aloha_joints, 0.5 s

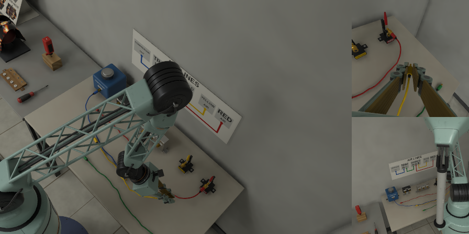R joints 25 54 145 23 -55 1, 542 -357 975, 33 -51 -79, -74 -66 12, 13. Torso joints 332. Base. Camera 46 -584 2455, 48 29 -83, 68 -72 14
[0.432, 0.951, 2.531, 0.408, -0.958, 0.024, 0.07, 0.332, 0.000, 0.000, 0.000]

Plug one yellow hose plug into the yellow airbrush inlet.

[0.596, 1.004, 2.536, -0.099, -1.122, -0.037, 0.00, 0.332, 0.000, 0.000, 0.000]
